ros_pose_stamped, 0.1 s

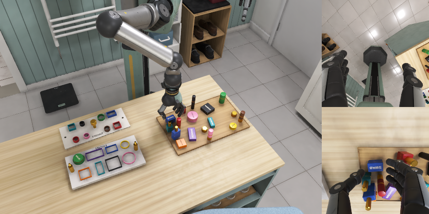R 221 -548 67, -1 0 -100, 74 68 -1, 51, tips 0 -35 145, 23 33 146, 0 34 147, -23 33 147. L 484 29 315, 0 0 -100, 0 -100 0, 126, tips 0 76 145, 23 -74 147, 0 -74 147, -23 -74 147. Base. Camera 378 -1433 1122, -15 65 -75, 97 23 0
right_pose: {position: {x: 0.2206, y: -0.5478, z: 0.0667}, orientation: {x: -0.402, y: -0.916, z: 0.002, w: 0.004}}
right_gripper: {position: 0.0509}
right_thumb: {thumb_x: 0.0000, thumb_y: -0.0348, thumb_z: 0.1449}
right_index: {index_x: 0.0230, index_y: 0.0333, index_z: 0.1462}
right_middle: {middle_x: 0.0000, middle_y: 0.0337, middle_z: 0.1467}
right_ring: {ring_x: -0.0230, ring_y: 0.0333, ring_z: 0.1465}
left_pose: {position: {x: 0.4844, y: 0.0286, z: 0.3152}, orientation: {x: -1.000, y: 0.000, z: 0.001, w: 0.001}}
left_gripper: {position: 0.1261}
left_thumb: {thumb_x: 0.0000, thumb_y: 0.0758, thumb_z: 0.1449}
left_index: {index_x: 0.0230, index_y: -0.0741, index_z: 0.1465}
left_middle: {middle_x: 0.0000, middle_y: -0.0741, middle_z: 0.1465}
left_ring: {ring_x: -0.0230, ring_y: -0.0741, ring_z: 0.1465}
base: {forward: 0.0000, left: 0.0000, turn_left: 0.000}

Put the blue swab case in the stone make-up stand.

right_pose: {position: {x: 0.2208, y: -0.5476, z: 0.0623}, orientation: {x: -0.402, y: -0.916, z: 0.002, w: 0.004}}
right_gripper: {position: 0.0512}
right_thumb: {thumb_x: 0.0000, thumb_y: -0.0352, thumb_z: 0.1449}
right_index: {index_x: 0.0230, index_y: 0.0331, index_z: 0.1460}
right_middle: {middle_x: 0.0000, middle_y: 0.0336, middle_z: 0.1468}
right_ring: {ring_x: -0.0230, ring_y: 0.0335, ring_z: 0.1465}
left_pose: {position: {x: 0.4844, y: 0.0288, z: 0.3152}, orientation: {x: -1.000, y: 0.000, z: 0.001, w: 0.001}}
